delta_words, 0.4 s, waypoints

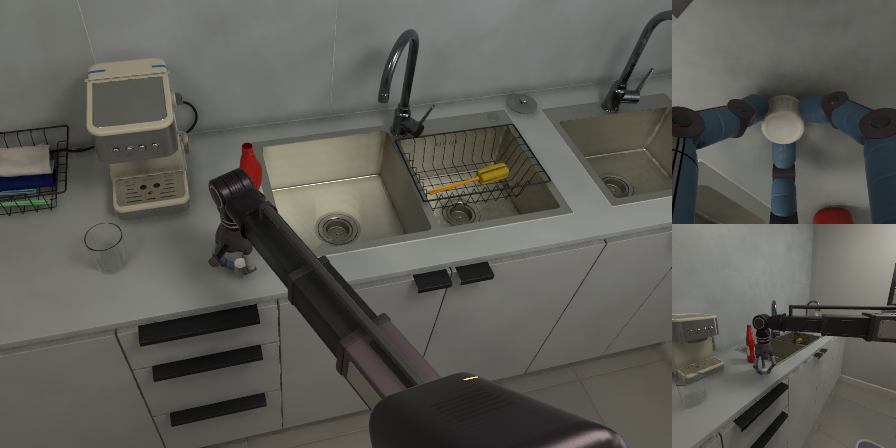R -160 1122 830, 0 100 0, -60 0 80, 25, tips 0 -21 146, 17 10 146, -18 10 146. Camera 1140, 4 76 65, 100 -5 0

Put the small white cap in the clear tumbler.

R up 30 close 15t500508496i490494495m510494495
